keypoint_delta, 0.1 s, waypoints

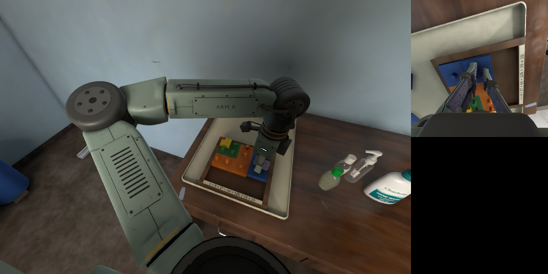R 168 456 310, 0 100 0, -59 0 -81, 11. Base. Camera 517, 0 73 69, 100 0 0

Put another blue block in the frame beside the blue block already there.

R500507500497500496503500504 B500500500
